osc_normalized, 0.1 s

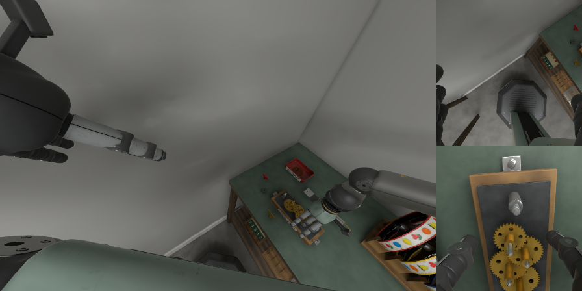R 378 -352 75, 0 0 -100, -63 77 0, 73, tips 0 -44 150, 23 88 139, 0 47 151, -23 86 142. L 243 194 594, 42 0 -91, 0 -100 0, 126, tips 0 76 145, 23 -74 147, 0 -74 147, -23 -74 147. Base. Camera 131 11 752, 66 10 -74, 15 -99 0

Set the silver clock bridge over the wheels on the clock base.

[0.000, 0.000, 0.000, 0.000, 0.000, 0.000, -1.00, 0.000, 0.000, 0.000, 0.000, 0.000, 0.000, 0.000, 0.000, 0.000, 0.000, -0.006, -0.006, 0.000, 0.000, 0.000, 0.000, 0.000, 0.000, -1.00, 0.000, 0.000, 0.000, 0.000, 0.000, 0.000, 0.000, 0.000, 0.000, 0.000, 0.000, 0.000, 0.000, 0.000, 0.000]
